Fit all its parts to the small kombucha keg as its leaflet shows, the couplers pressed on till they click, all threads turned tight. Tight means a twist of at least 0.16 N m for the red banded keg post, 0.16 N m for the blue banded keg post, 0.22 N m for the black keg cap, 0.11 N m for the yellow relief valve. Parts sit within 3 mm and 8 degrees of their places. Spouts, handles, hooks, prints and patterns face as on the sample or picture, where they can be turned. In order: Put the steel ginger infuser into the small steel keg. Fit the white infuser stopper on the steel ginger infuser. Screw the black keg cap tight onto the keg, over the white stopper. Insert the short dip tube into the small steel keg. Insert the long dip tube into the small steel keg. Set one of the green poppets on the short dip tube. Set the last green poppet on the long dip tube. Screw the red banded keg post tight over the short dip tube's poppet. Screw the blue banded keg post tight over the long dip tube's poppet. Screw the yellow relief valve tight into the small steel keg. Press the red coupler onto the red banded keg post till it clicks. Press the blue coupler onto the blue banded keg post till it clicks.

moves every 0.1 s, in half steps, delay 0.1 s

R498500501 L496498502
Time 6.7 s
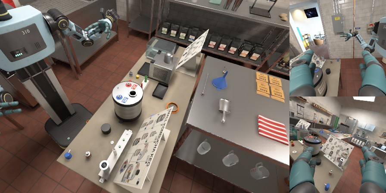C551 R375629321599507510512467406111t519434631i519566631m481566631r481434631e309674373 L437613456470507405406513530112t519566631i519434631m481434631r481566631e396658517

B503502503
B512509510
R498498501 L500500500 B525518520
B536526530
B544533537
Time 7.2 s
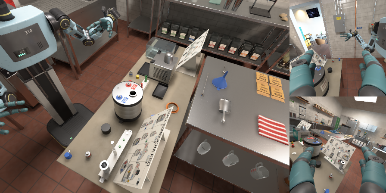C551 R385628323599506514515467407111t519434631i519566631m481566631r481434631e316674372 L442612460474507404405514527112t519566631i519434631m481434631r481566631e399658518

B549537541
B551539543
B549537541
B544533537
B535526530
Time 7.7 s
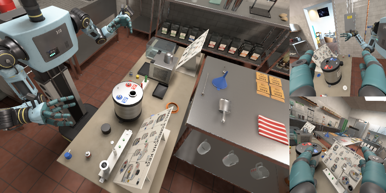C551 R435629334596507528529467410111t519434631i519566631m481566631r481434631e356674372 L472613477488507401402513513112t519566631i519434631m481434631r481566631e418658528

B524517521
B511508510
hold
hold
L495498498
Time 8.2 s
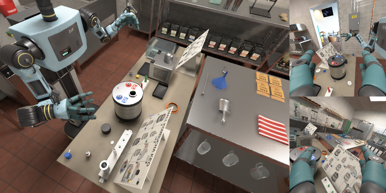C551 R450628339594507533533467411111t519434631i519566631m481566631r481434631e374674374 L479613484493507400401513508112t519566631i519434631m481434631r481566631e425659534

hold
hold
hold
hold
hold
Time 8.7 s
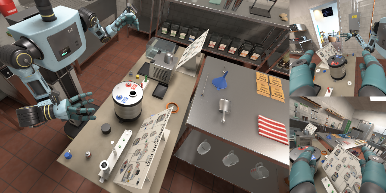C551 R451629339594507533533467411111t519434631i519566631m481566631r481434631e374674374 L480613484493507400401513508112t519566631i519434631m481434631r481566631e425658534

R496502500 L495502498
R499514498e500514500 L499514498e500514500
R500530500e502530499 L500528500e500530500
R497540499e501542497 L498538501e503542501
R497536499e501540497 L497534499e503538501
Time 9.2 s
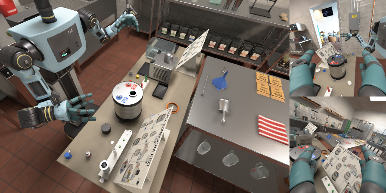C551 R450632339594507533533467411111t519434631i519566631m481566631r481434631e373676374 L480616484493507400401513508112t519566631i519434631m481434631r481566631e425660534

L496522500
L496508500
hold
hold
hold
R499522478502504508500t500506500i500494500m500494500r500506500
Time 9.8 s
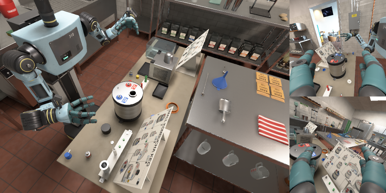C551 R450635339594507532533467411111t519434631i519566631m481566631r481434631e374681374 L479620484493507400401513508112t519566631i519434631m481434631r481566631e425665534

R501544455504508518500t500512500i500488500m500488500r500512500
R507566430510516535500t500512500
R512576417513522547500t500511500i500489500m500489500r500511500
R520582409514528555500t500511500i500489500m500489500r500511500
R523584408513532558500t500511500i500489500m500489500r500511500
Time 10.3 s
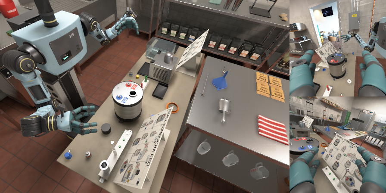C551 R452645329594521527531477408090t519447631i519554631m481554631r481446631e372680368 L479620484493507400401513508112t519566631i519434631m481434631r481566631e425665534

R528584408513536558500t500511500i500489500m500489500r500511500
R530582409513540556500t500504500i500490500m500490500r500510500
R534584412512544554500t500504500i500496500m500496500r500504500e530476451
R536588415509546553500t500503500i500496500m500496500r500504500
R535594424506546552500t500511498i500486498m500486498r500514498
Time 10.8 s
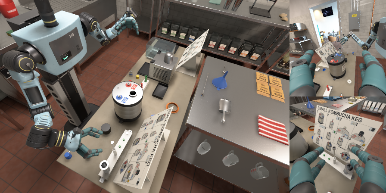C551 R458664309582556509512497401064t519459631i519540632m481540632r481460632e374675355 L479620484493507400401513508112t519566631i519434631m481434631r481566631e425665534

R531596433505546548500t500501500i500498500m500498500r500502500
R523586454502538539500t500499500i500501500m500501500r500499500
R512572474499530527500i500505500m500505500r500495500
R504546489498518514500
R501526497499510507500
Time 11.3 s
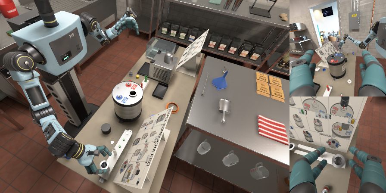C551 R464684296560580491483501401058t519463631i519537631m481537631r481463631e381671350 L479620484493507400401513508112t519566631i519434631m481434631r481566631e425665534

hold
hold
hold
hold
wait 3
R496498500
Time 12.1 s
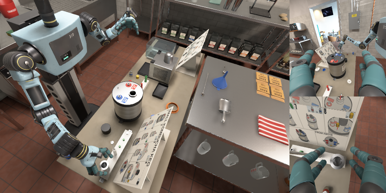C551 R464687296557582488479500402059t519462631i519538631m481538631r481462631e381671350 L479620484493507400401513508112t519566631i519434631m481434631r481566631e425665534

hold
hold
hold
R499510503
R499520503
R500526504
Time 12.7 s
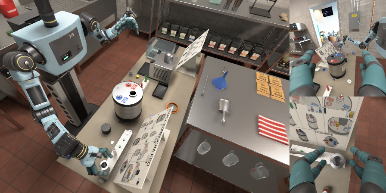C551 R464688296557582488479500402059t519462631i519538631m481538631r481462631e381672350 L479620484493507400401513508112t519566631i519434631m481434631r481566631e425665534

R499520503
R498512501
hold
hold
hold
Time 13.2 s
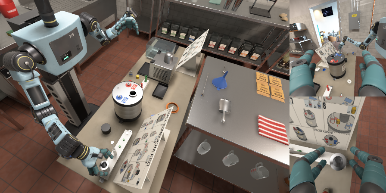C551 R464691296557582488479500402059t519462631i519538631m481538631r481462631e380672352 L479620484493507400401513508112t519566631i519434631m481434631r481566631e425665534

Rt500506500i500494500m500494500r500506500
Rt500512500i500488500m500488500r500512500
Rt500512500i500488500m500488500r500512500
Rt500510498i500485497m500485497r500515497
Rt500503500i500496500m500496500r500504500
Rt500511497i500484495m500482495r500518495
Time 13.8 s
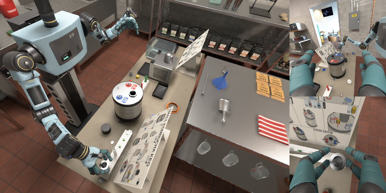C551 R464691296557582488479500402032t519475630i519524630m481527631r481473631e380672352 L479620484493507400401513508112t519566631i519434631m481434631r481566631e425665534

Rt500522492i500470487m500465485r500535485
Rt500526488i500464480m500458478r500542478
Rt500490503i500512504m500498500r500502500
Rt500483506
hold
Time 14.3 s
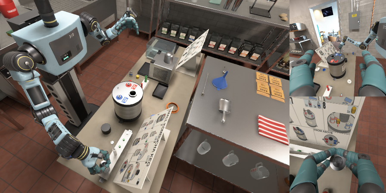C551 R464691296557582488479500402004t519487628i519507625m481527631r481473631e380672352 L479620484493507400401513508112t519566631i519434631m481434631r481566631e425665534

hold
R498476501m500496500r500504500
R496450502m500495500r500505500
R495422513500498500500m500494500
R492410530500494500500r500506499
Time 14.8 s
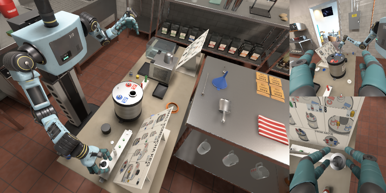C551 R464687296557582488479500402033t519475631i519524631m481528632r481472632e381672351 L479620484493507400401513508112t519566631i519434631m481434631r481566631e425665534

R491408561500492500500m500494499
R490410588500490500500m500493499r500507499
R493416609500490500500m500493498
R498420620502490499500m500492498r500508498
R506426623502490499500
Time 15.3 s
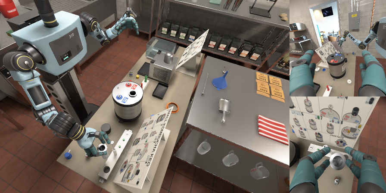C551 R463668312557581490485499401033t519475631i519525631m481527632r481472632e383671351 L479620484493507400401513508112t519566631i519434631m481434631r481566631e425665534

R511428625502490499500m500492498r500509498e530494508
R518432624502488499500r500509498e525482482
R522434624502488499500m500491497e522468461
R529436623503488501500r500510497e530456451 L497498499
R533438624503488501500m500490497e543446449
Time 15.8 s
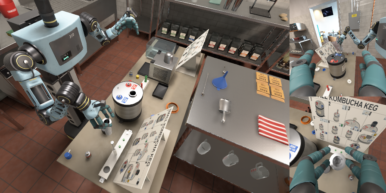C551 R467653338558581494491499400033t519475631i519525631m481527631r481473632e388670351 L479620484493507400401513508112t519566631i519434631m481434631r481566631e425665534

R539440623502488499500r500511497e556436454
R544442623502490499500e564428462
R549442620502490499500m500489497r500511497e572420471
R553444619502490499500r500512497e578412482
R556448617502488499500m500488497e578408492
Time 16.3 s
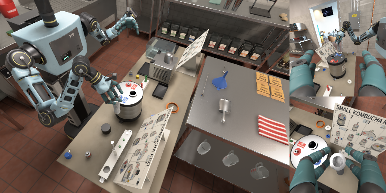C551 R476640364558581498498499400033t519475631i519525631m481527631r481473631e400656342 L480620484493507400401513508112t519566631i519434631m481434631r481566631e425665534

R561452617504488498500e576402502
R567460617504488500500r500513497e572402513
R568474609504490498500m500487497e565416527
R556500587502492499500e547450531
R538522557502492499500m500486497
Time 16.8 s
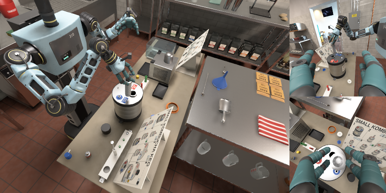C551 R490632389557582503506499400033t519475631i519525631m481527631r481473631e416636343 L480620484493507400401513508112t519566631i519434631m481434631r481566631e425665534

R520526528r500514497
R507518510
Rm500486497
R498502501m500485497r500515496
hold
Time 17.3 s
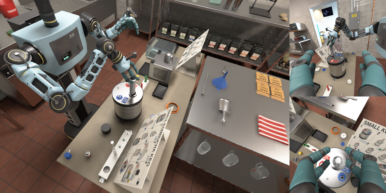C551 R494636394557582505508500400033t519475631i519525631m481527631r481473631e419635346 L479620484493507400401513508112t519566631i519434631m481434631r481566631e425665534

Rr500516496
Rm500484496
hold
hold
R495498498m500483496r500517496
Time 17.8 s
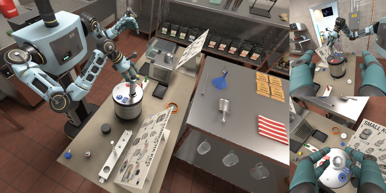C551 R495636394557582505509500400033t519475631i519525631m481527632r481473631e419635346 L480620484493507400401513508112t519566631i519434631m481434631r481566631e425665534

R495498498r500517495
Rm500483495
R497498497m500482495r500518495
hold
hold
hold
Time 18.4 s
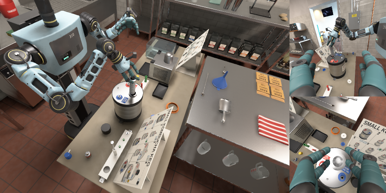C551 R494636394557582505508500400033t519475631i519525631m481527632r481473631e419635346 L480620484493507400401513508112t519566631i519434631m481434631r481566631e425665534

R496506500m500481494r500519494
R496512502
R496524500
R497532499
R499552498m500480494r500520494
R501574497500500500500
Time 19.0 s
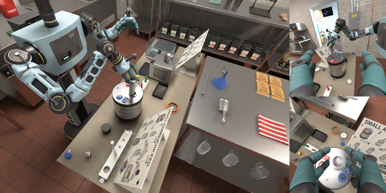C551 R494639394558581505508500400033t519475631i519525631m481527631r481474631e418636345 L479620485493507400401513508112t519566631i519434631m481434631r481566631e425665534

R501590497m500483494
R497598497r500514496
R497594499m500490497
R497580499m500509503r500491503e472532493
R496558500m500515505r500485504
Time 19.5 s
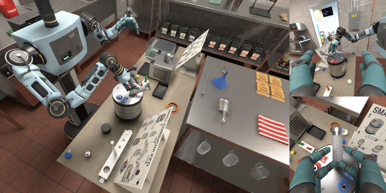C551 R495657394558582505508500400033t519475631i519525631m481509626r481491627e412646345 L480620484493507400401513508112t519566631i519434631m481434631r481566631e425665534

R497538499m500517505r500483505
R501522497m500514503r500486503
Rm500509502r500491502
R497500499m500502500r500497500
Rm500498500
